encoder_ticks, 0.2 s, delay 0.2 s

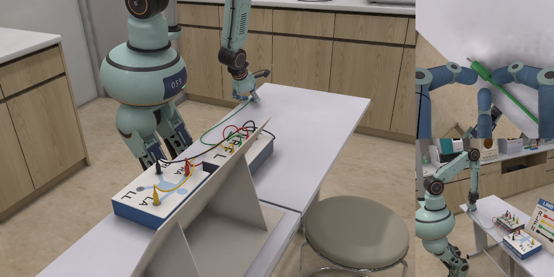R joints -4 51 131 108 34 -16, 302 162 745, 1 55 -84, 0 -84 -55, 20, tips 0 -18 133, 16 9 133, -16 9 132. Torso joints 290. Base. Camera 967 -1181 1417, -48 73 -49, 85 52 -6
2002,2629,3538,3279,2440,1861,20,0,-18,133,16,9,133,-16,9,132,290,0,0,2048

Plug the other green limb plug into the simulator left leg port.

1999,2652,3527,3301,2445,1839,10,0,-13,133,11,7,133,-12,7,132,290,0,0,2048
